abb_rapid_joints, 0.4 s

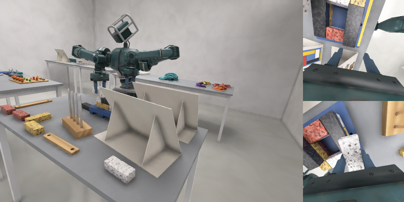R joints 97 4 -100 74 -82 83 5, 492 36 174, 2 0 -100, 89 -45 2, 45. L joints 117 54 -113 125 -78 81 -37, 366 202 211, 1 0 -100, -97 25 -1, 63. Torso joints 406. Base. Camera 1350 619 432, -93 -23 -29, -27 96 8
T_ROB_R: MoveAbsJ [96.9,4.4,-99.8,73.8,-81.9,82.7,5.4], vmax, fine, tool0;
T_ROB_R: g_MoveTo 44.9;
T_ROB_L: MoveAbsJ [116.6,53.7,-112.6,125.1,-78.3,80.5,-36.9], vmax, fine, tool0;
T_ROB_L: g_MoveTo 62.9;
Set_torso [406.1];
Set_base [0.0,0.0,0.0];

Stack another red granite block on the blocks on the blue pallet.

T_ROB_R: MoveAbsJ [95.8,-0.2,-99.4,72.5,-82.8,82.3,-3.0], vmax, fine, tool0;
T_ROB_R: g_MoveTo 35.1;
T_ROB_L: MoveAbsJ [116.6,53.7,-112.6,125.2,-78.3,80.5,-36.8], vmax, fine, tool0;
